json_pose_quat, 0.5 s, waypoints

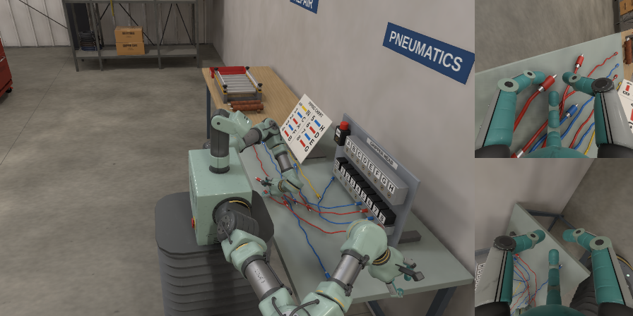R 450 -431 328, 61 0 -79, -79 0 -61, 32, tips 0 -24 146, 21 12 147, -20 12 147. L 340 415 31, -26 73 -63, -21 60 77, 31, tips 0 24 146, 21 -12 147, -20 -12 147. Base. Camera -142 -981 1112, 19 83 -52, 98 -20 4
{"right": {"position": [0.450, -0.431, 0.328], "rotation": [0.230, -0.669, 0.669, -0.228], "gripper": 0.032, "thumb": [0.000, -0.024, 0.146], "index": [0.021, 0.012, 0.147], "middle": [-0.020, 0.012, 0.147]}, "left": {"position": [0.340, 0.415, 0.031], "rotation": [0.073, 0.153, -0.891, -0.422], "gripper": 0.031, "thumb": [0.000, 0.024, 0.146], "index": [0.021, -0.012, 0.147], "middle": [-0.020, -0.012, 0.147]}, "base": [0.000, 0.000, 0.000]}

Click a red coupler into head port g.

{"right": {"gripper": 0.031, "thumb": [0.000, -0.024, 0.147]}, "left": {"position": [0.339, 0.417, 0.015], "rotation": [0.074, 0.154, -0.891, -0.421], "gripper": 0.011, "thumb": [0.000, 0.018, 0.144], "index": [0.012, -0.007, 0.144], "middle": [-0.012, -0.007, 0.143]}}
